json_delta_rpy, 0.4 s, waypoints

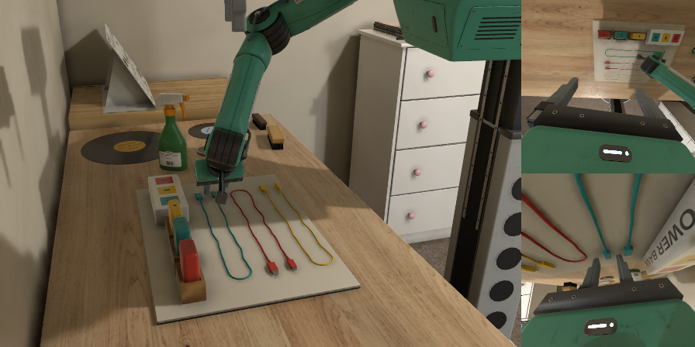R 582 -110 35, 9 -64 -76, 99 13 0, 31. L 557 232 489, 0 0 -100, 0 -100 0, 110. Base. Camera 639 1071 591, -13 -91 -40, -99 15 0

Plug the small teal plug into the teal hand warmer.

{"right": {"position": {"x": -0.5, "y": -1.5, "z": -9.8}, "rotation": {"roll": 0.2, "pitch": 0.4, "yaw": 0.6}}, "left": {"position": {"x": 0.0, "y": 0.5, "z": -0.1}, "rotation": {"roll": 0.1, "pitch": 0.0, "yaw": 0.0}}, "base": {"forward": 0.4, "left": 0.6, "turn_left": 0.0}}
